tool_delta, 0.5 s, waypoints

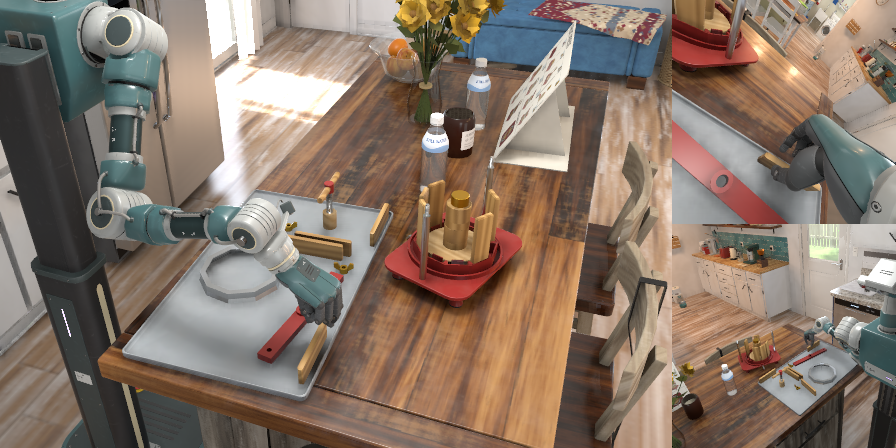R -42 840 938, 0 100 2, 95 0 -31, 12, tips 15 28 125, 15 66 126, 7 44 74, -10 40 66, -21 39 59. Base. Camera 904, -1 56 83, 100 2 0

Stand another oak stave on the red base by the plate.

R501500528500499501500t500500500i500500500m500500500r500500499l500500499 B500500500
